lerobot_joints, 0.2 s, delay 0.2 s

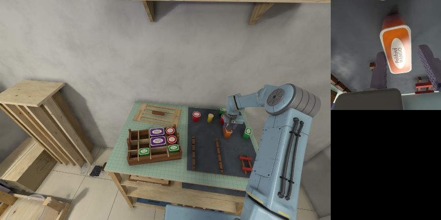R joints 23 54 23 87 -41 53 -3, 638 -95 73, 0 0 -100, 0 -100 0, 46. Torso joints 546. Camera 22 196 739, 73 10 -68, 13 -99 0
{"j1.pos": 23.5, "j2.pos": 53.7, "j3.pos": 23.4, "j4.pos": 86.7, "j5.pos": -40.8, "j6.pos": 52.6, "j7.pos": -3.3, "grip.pos": 63, "t1.pos": 546.1}

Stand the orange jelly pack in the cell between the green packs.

{"j1.pos": 23.6, "j2.pos": 53.7, "j3.pos": 23.4, "j4.pos": 87.0, "j5.pos": -40.8, "j6.pos": 52.2, "j7.pos": -3.2, "grip.pos": 44, "t1.pos": 546.0}
